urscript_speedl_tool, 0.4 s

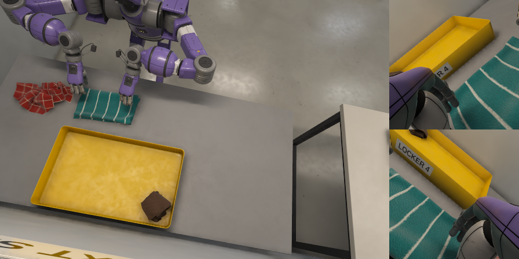R -402 993 576, 0 100 0, -4 0 -100, 38, tips 15 20 124, 21 74 126, 4 73 125, -13 74 121. L -199 993 540, -1 100 0, 30 0 95, 38, tips 15 -20 124, 21 -73 125, 4 -73 126, -13 -74 122. Base. Camera 1882, 11 93 36, 99 -12 0

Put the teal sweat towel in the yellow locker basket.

speedl(in_tool([-0.004, 0.018, 0.085, -0.01, 0.00, -0.08]), a=5) # right
rq_move(137) # right
set_thumb([0.000, -0.008, 0.000]) # right
set_index([0.000, 0.006, 0.000]) # right
set_middle([0.000, 0.009, 0.000]) # right
set_ring([0.000, 0.006, 0.000]) # right
speedl(in_tool([0.022, 0.004, 0.085, -0.01, -0.03, -0.16]), a=5) # left
rq_move(139) # left
set_thumb([0.000, 0.008, 0.000]) # left
set_index([0.000, -0.007, 0.000]) # left
set_middle([0.000, -0.006, -0.002]) # left
set_ring([0.000, -0.008, 0.001]) # left
set_base([0.000, 0.000, 0.000])
